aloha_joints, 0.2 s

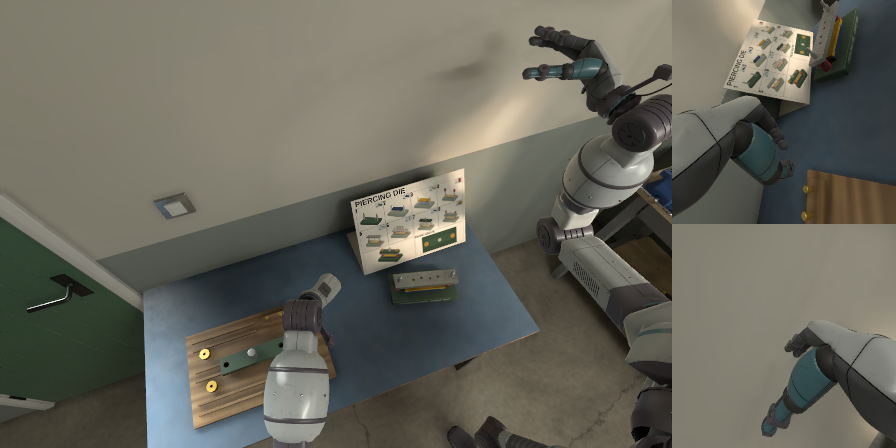R joints 65 39 16 128 23 -91 100, 622 -470 741, 93 36 0, 36 -93 6, 119, tips 21 -14 152, 30 130 154, 6 130 155. L joints 71 41 -59 97 73 -55 -43, 765 84 140, 39 0 -92, -14 99 -5, 10, tips 22 -35 152, 24 -76 154, 9 -55 92. Torso joints 528. Base. Camera 418 318 1156, 41 -37 -83, -71 -71 -3
[1.242, 0.713, -1.028, 1.701, 1.274, -0.953, -0.755, 0.08, 0.022, -0.035, 0.152, 0.024, -0.076, 0.154, 0.009, -0.055, 0.092, 1.142, 0.679, 0.271, 2.240, 0.408, -1.585, 1.749, 1.00, 0.021, -0.014, 0.152, 0.030, 0.130, 0.154, 0.006, 0.130, 0.155, 0.528, 0.000, 0.000, 0.000]

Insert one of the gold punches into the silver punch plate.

[1.230, 0.733, -1.009, 1.617, 1.393, -0.930, -1.009, 0.05, 0.022, -0.037, 0.153, 0.024, -0.077, 0.154, 0.009, -0.055, 0.093, 1.141, 0.679, 0.271, 2.240, 0.408, -1.585, 1.749, 1.00, 0.021, -0.014, 0.152, 0.030, 0.130, 0.154, 0.006, 0.130, 0.155, 0.528, 0.000, 0.000, 0.000]
